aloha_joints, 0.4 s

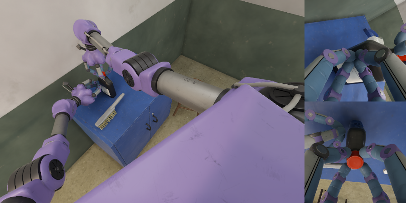R joints 63 -7 26 31 -108 150, 783 -170 198, 1 0 -100, -33 -95 0, 30, tips 0 -25 179, 24 0 179, 0 25 179, -25 0 179. L joints 41 -13 25 87 -45 100, 797 -113 113, 55 -76 -34, 34 -17 93, 7, tips 0 12 179, 10 -1 178, 0 -15 180, -10 -2 178. Camera 79 -41 839, 47 -33 -82, -57 -82 0
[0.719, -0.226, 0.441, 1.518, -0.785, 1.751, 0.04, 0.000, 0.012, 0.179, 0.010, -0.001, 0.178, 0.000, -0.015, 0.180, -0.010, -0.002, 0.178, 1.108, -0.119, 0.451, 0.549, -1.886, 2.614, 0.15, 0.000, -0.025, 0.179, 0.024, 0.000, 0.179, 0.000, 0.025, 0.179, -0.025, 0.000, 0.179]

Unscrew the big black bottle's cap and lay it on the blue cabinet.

[0.720, -0.225, 0.439, 1.520, -0.784, 1.749, 0.00, 0.000, 0.010, 0.177, 0.008, -0.002, 0.176, 0.000, -0.009, 0.177, -0.007, -0.003, 0.176, 1.105, -0.117, 0.447, 0.547, -1.878, 2.460, 0.07, 0.000, -0.018, 0.176, 0.017, 0.000, 0.176, 0.000, 0.015, 0.175, -0.017, 0.000, 0.175]
